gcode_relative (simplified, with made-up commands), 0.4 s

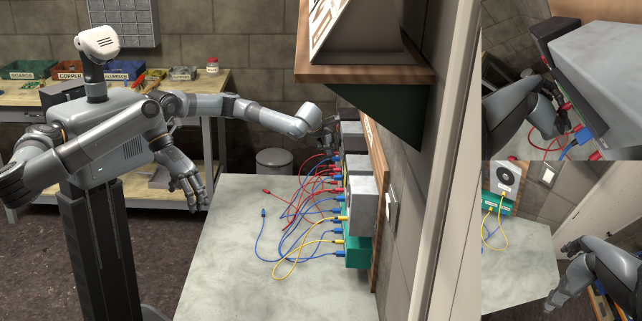R 499 -51 342, 0 0 -100, 100 0 0, 96, tips 17 -13 122, 29 106 123, 6 107 125, -18 107 121. L 481 653 188, 32 8 -94, 48 -88 9, 1, tips 22 -33 107, 25 -56 109, 6 -44 65, -13 -41 58. Base. Camera 1384 -762 1002, -62 64 -45, 73 68 -3

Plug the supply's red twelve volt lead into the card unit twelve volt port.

T1 G91 G1 X-0.2 Y1.0 Z0.3
T2 G91 G1 X-9.1 Y-3.7 Z-0.9 A-0.5 B-0.6 C3.5 S4.9
T2 M100 (thumb) -1.2 5.1 1.2
T2 M100 (index) 0.1 -4.9 1.7
M100 (base) 0.3 0.0 -0.1
